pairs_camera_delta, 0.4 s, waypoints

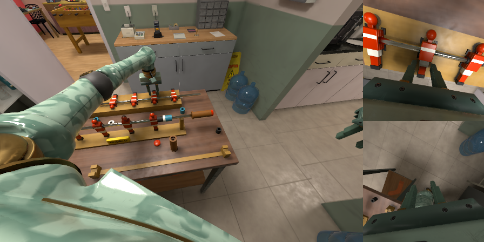R 505 55 358, 13 52 85, 75 51 -42, 35. L -168 -170 734, 0 63 78, -99 13 -10, 36. Base. Head 25 50. Camera 523, 0 -64 -77

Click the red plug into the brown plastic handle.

R: position x=+1 y=+0 z=+0 rotation rx=+0.3 ry=-0.4 rz=-0.5 | L: position x=+0 y=-5 z=-6 rotation rx=-0.1 ry=+0.1 rz=+0.3 grip=-1 | base forward=+0 left=+0 turn_left=+0.0 | head pan=-0.1 tilt=+0.0
